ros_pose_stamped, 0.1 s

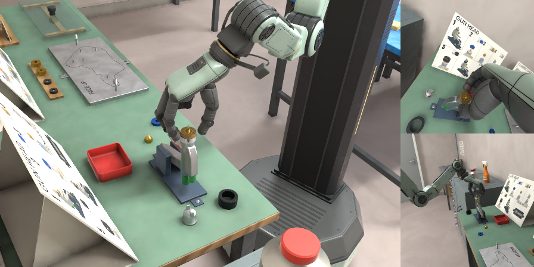R 692 9 174, 0 -1 -100, 80 -60 0, 39, tips 19 27 148, 30 85 150, 8 85 149, -13 48 79. Base. Camera 1302 503 747, -64 -48 -60, -63 77 5
pose: {position: {x: 0.6916, y: 0.0091, z: 0.1740}, orientation: {x: 0.893, y: 0.450, z: -0.001, w: 0.002}}
gripper: {position: 0.0393}
thumb: {thumb_x: 0.0192, thumb_y: 0.0267, thumb_z: 0.1485}
index: {index_x: 0.0305, index_y: 0.0855, index_z: 0.1496}
middle: {middle_x: 0.0078, middle_y: 0.0848, middle_z: 0.1495}
ring: {ring_x: -0.0134, ring_y: 0.0483, ring_z: 0.0793}
base: {forward: 0.0000, left: 0.0000, turn_left: 0.000}

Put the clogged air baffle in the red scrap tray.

gripper: {position: 0.0327}
thumb: {thumb_x: 0.0192, thumb_y: 0.0306, thumb_z: 0.1485}
index: {index_x: 0.0305, index_y: 0.0816, index_z: 0.1496}
middle: {middle_x: 0.0078, middle_y: 0.0810, middle_z: 0.1495}
ring: {ring_x: -0.0137, ring_y: 0.0483, ring_z: 0.0789}
base: {forward: -0.0001, left: 0.0000, turn_left: 0.000}
